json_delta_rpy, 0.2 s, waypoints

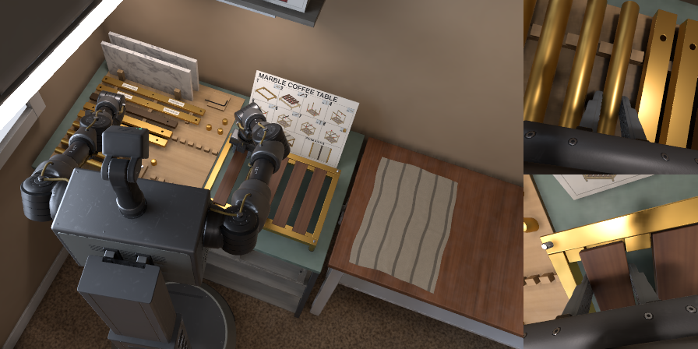R 626 -182 70, 4 12 -99, -19 -97 -13, 49. L 631 392 33, 9 42 -90, 98 -20 0, 25. Base. Camera -461 -336 1849, 49 3 -87, 16 -99 5

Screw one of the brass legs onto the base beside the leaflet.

{"right": {"position": {"x": -0.5, "y": -0.3, "z": -4.5}, "rotation": {"roll": 0.0, "pitch": 0.8, "yaw": 0.0}, "grip": 0.36}, "left": {"position": {"x": -0.8, "y": 0.1, "z": -0.3}, "rotation": {"roll": 0.0, "pitch": 0.1, "yaw": 0.0}, "grip": 0.00}}
